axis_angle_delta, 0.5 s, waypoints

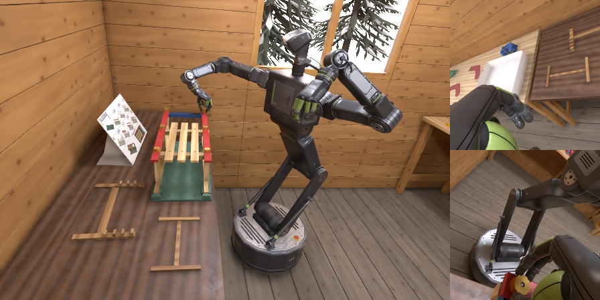R 350 -405 218, 0 0 -100, -82 57 0, 20, tips 14 30 124, 24 64 125, 6 65 125, -10 40 60, -21 40 55. L 364 400 480, 1 1 -100, -99 -17 -1, 33, tips 16 -23 124, 24 -71 126, 7 -71 125, -10 -40 66, -21 -39 60. Base. Camera 1077 1041 831, -47 -74 -48, -87 50 7

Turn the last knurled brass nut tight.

right position: -0.1 0.1 0.0; rotation: 0.01 0.00 -1.00 62.6; gripper: 0.5; thumb: 0.1 0.9 -0.2; index: -0.1 -0.4 -0.1; middle: 0.0 -0.5 -0.2; ring: 0.0 0.1 -0.3; little: 0.0 0.2 -0.3
left position: 0.0 0.0 0.0; gripper: 3.3; thumb: 0.0 0.0 0.1; index: 0.0 0.0 0.0; middle: 0.0 -0.1 0.1; ring: 0.0 0.0 -0.1; little: 0.0 0.0 0.0
base: 0.0 0.0 0.0
